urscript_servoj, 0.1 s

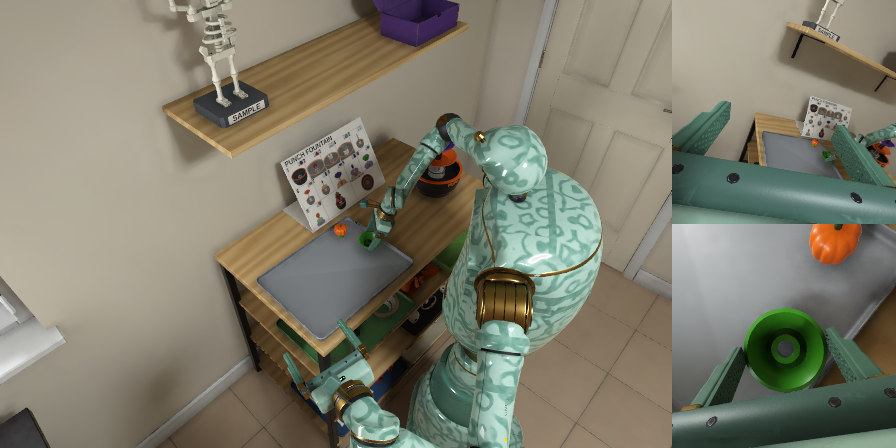R joints 81 59 -122 108 53 -42 -109, 433 -293 54, 39 13 -91, 30 -95 -1, 86. L joints -4 54 51 112 -82 83 -51, 383 422 498, 70 -71 -7, -69 -70 17, 110. Torso joints 459. Base. Camera 182 870 1289, 22 -68 -70, -96 -27 -4
servoj([1.4152, 1.0262, -2.1364, 1.8804, 0.9195, -0.7400, -1.9068]) # right
rq_move(55) # right
servoj([-0.0734, 0.9451, 0.8852, 1.9524, -1.4388, 1.4491, -0.8961]) # left
rq_move(0) # left
set_torso([0.459])
set_base([0.000, 0.000, 0.0000])

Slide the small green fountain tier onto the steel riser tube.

servoj([1.5081, 1.1582, -2.1437, 1.9959, 1.0011, -0.8219, -1.9118]) # right
rq_move(65) # right
servoj([-0.0739, 0.9447, 0.8861, 1.9539, -1.4392, 1.4491, -0.8950]) # left
